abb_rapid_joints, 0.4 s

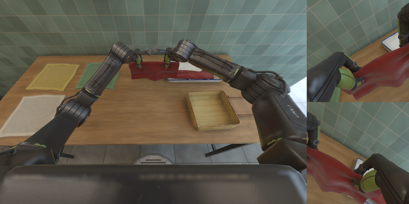R joints 72 28 -75 89 36 -66 67, 627 -75 157, 18 14 -97, 98 -1 18, 1, tips 16 32 125, 24 50 126, 7 46 125, -10 43 56, -22 41 51. L joints 50 17 -41 88 20 -75 44, 631 75 149, 18 -16 -97, -98 0 -18, 0, tips 16 -35 125, 25 -50 125, 6 -46 124, -10 -43 56, -22 -42 51. Torso joints 450. Base. Head 0 57. Camera 95 -1 585, 54 0 -84, 0 -100 0
T_ROB_R: MoveAbsJ [71.8,28.4,-74.6,89.4,35.5,-65.9,66.9], vmax, fine, tool0;
T_ROB_R: g_MoveTo 1.3;
T_ROB_R: Set_thumb [15.9,31.8,125.3];
T_ROB_R: Set_index [24.3,50.3,125.8];
T_ROB_R: Set_middle [7.5,45.9,125.3];
T_ROB_R: Set_ring [-10.5,43.3,56.3];
T_ROB_R: Set_little [-21.5,41.4,51.0];
T_ROB_L: MoveAbsJ [50.3,16.7,-41.2,88.3,20.2,-74.8,43.6], vmax, fine, tool0;
T_ROB_L: g_MoveTo 0.0;
T_ROB_L: Set_thumb [16.1,-35.2,124.6];
T_ROB_L: Set_index [25.0,-49.6,125.5];
T_ROB_L: Set_middle [6.3,-46.4,124.3];
T_ROB_L: Set_ring [-10.4,-43.3,56.0];
T_ROB_L: Set_little [-21.8,-41.6,51.0];
Set_torso [450.0];
Set_base [0.0,0.0,0.0];
Set_head [-0.1,57.2];

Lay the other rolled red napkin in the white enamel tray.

T_ROB_R: MoveAbsJ [71.8,28.5,-74.6,89.5,35.6,-65.8,66.8], vmax, fine, tool0;
T_ROB_R: g_MoveTo 0.1;
T_ROB_R: Set_thumb [16.8,53.1,118.3];
T_ROB_R: Set_index [20.8,39.5,121.7];
T_ROB_R: Set_middle [5.5,38.8,121.4];
T_ROB_R: Set_ring [-10.7,43.5,56.0];
T_ROB_R: Set_little [-21.4,41.4,51.4];
T_ROB_L: MoveAbsJ [50.3,16.7,-41.2,88.3,20.3,-74.8,43.4], vmax, fine, tool0;
T_ROB_L: Set_thumb [16.7,-54.1,117.8];
T_ROB_L: Set_index [21.2,-39.9,121.6];
T_ROB_L: Set_middle [5.4,-40.3,121.1];
T_ROB_L: Set_ring [-10.6,-43.6,55.9];
T_ROB_L: Set_little [-21.3,-41.7,51.0];
Set_base [1.3,-3.4,0.0];
